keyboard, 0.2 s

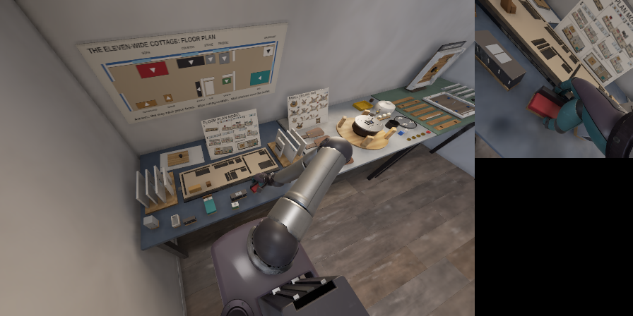R 133 932 509, 0 100 0, -59 1 81, 42, tips 15 17 124, 24 74 126, 6 74 126, -10 41 66, -21 39 60. Base. Camera 943, 0 78 62, 100 0 0

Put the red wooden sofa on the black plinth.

> x17 thumb 2 23 -7 index -1 -9 -3 middle -1 -9 -4 ring 0 0 -3 little 0 0 -3
